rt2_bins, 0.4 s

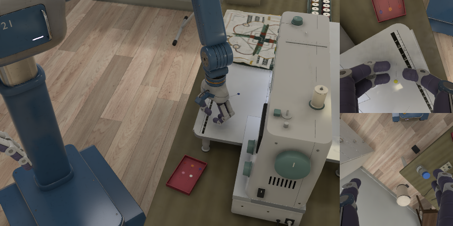R 668 -225 484, 3 0 -100, 0 100 0, 126, tips 0 -75 146, 12 74 147, -12 74 147. L 495 419 116, 1 1 -100, -98 -18 -1, 19, tips 0 18 129, 12 -18 130, -12 -18 130. Camera 1175 -189 1006, -60 40 -69, 57 82 -2

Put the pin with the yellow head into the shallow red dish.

0 128 128 128 128 128 128 0 128 128 128 128 128 128 128 128 128 128 130 124 128 128 128 232 128 124 128 128 131 128 128 130 128
